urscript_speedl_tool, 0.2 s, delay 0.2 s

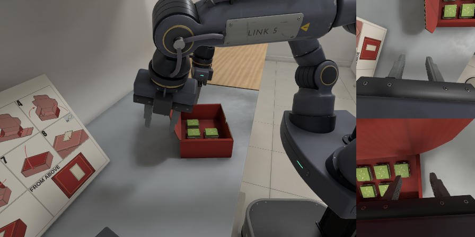R 50 365 738, -18 98 0, 0 0 100, 57. L -45 265 411, -18 94 30, 98 21 -5, 42. Base. Camera 468, -1 53 85, 100 2 0

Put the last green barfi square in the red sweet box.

speedl(in_tool([0.010, 0.217, 0.014, 0.00, 0.00, 0.04]), a=5) # right
rq_move(122) # right
speedl(in_tool([0.001, -0.001, 0.001, 0.00, 0.00, 0.00]), a=5) # left
rq_move(157) # left
set_base([0.000, 0.000, 0.00])
